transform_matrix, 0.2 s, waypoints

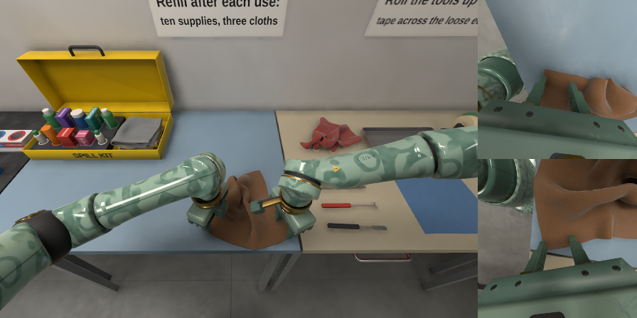R 365 -121 25, -1 0 -100, 90 43 -1, 43. L 381 71 25, 1 0 -100, 91 -42 1, 43. Base. Head 0 49. Camera 130 0 563, 66 0 -75, 0 -100 0
right matrix: -0.427 0.904 -0.007 0.365 0.904 0.427 -0.003 -0.121 0.000 -0.008 -1.000 0.025; gripper: 0.043
left matrix: 0.424 0.906 0.009 0.381 0.906 -0.424 0.003 0.071 0.007 0.007 -1.000 0.025; gripper: 0.043
base: 0.000 0.000 0.000
head: -0.001 0.852

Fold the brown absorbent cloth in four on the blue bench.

right matrix: -0.427 0.904 -0.007 0.365 0.904 0.427 -0.003 -0.121 0.000 -0.008 -1.000 0.021
left matrix: 0.421 0.907 0.013 0.381 0.907 -0.421 0.001 0.071 0.007 0.011 -1.000 0.021
base: 0.000 0.000 -0.001
